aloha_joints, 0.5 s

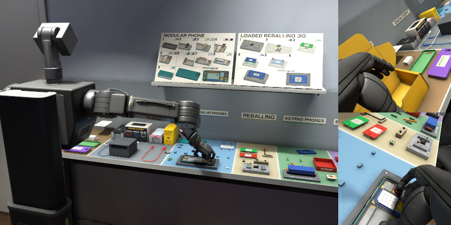R joints 67 79 -98 96 39 -59 139, 478 -523 34, 37 12 -92, 4 -99 -11, 39, tips 13 4 96, 12 74 96, 5 36 62, -9 34 55, -18 33 50. L joints 132 116 -131 108 115 -57 -44, 385 421 171, 15 -30 -94, -81 51 -29, 81, tips 13 10 103, 18 -89 104, 3 -89 105, -11 -90 102, -24 -88 86. Torso joints 769. Base. Camera -952 -751 667, 93 27 -26, 28 -96 0
[2.312, 2.031, -2.285, 1.893, 2.014, -0.993, -0.761, 1.00, 0.013, 0.010, 0.103, 0.018, -0.089, 0.104, 0.003, -0.089, 0.105, -0.011, -0.090, 0.102, -0.024, -0.088, 0.086, 1.171, 1.370, -1.711, 1.670, 0.674, -1.032, 2.419, 0.48, 0.013, 0.004, 0.096, 0.012, 0.074, 0.096, 0.005, 0.036, 0.062, -0.009, 0.034, 0.055, -0.018, 0.033, 0.050, 0.769, 0.000, 0.000, 0.000]

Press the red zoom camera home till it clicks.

[2.313, 2.025, -2.288, 1.894, 2.013, -0.990, -0.756, 1.00, 0.013, 0.010, 0.103, 0.018, -0.089, 0.104, 0.003, -0.089, 0.105, -0.011, -0.090, 0.102, -0.024, -0.088, 0.086, 1.154, 1.349, -1.716, 1.643, 0.668, -1.013, 2.430, 0.48, 0.013, 0.004, 0.096, 0.012, 0.074, 0.097, 0.005, 0.036, 0.062, -0.009, 0.034, 0.055, -0.018, 0.033, 0.050, 0.768, 0.000, 0.000, 0.000]
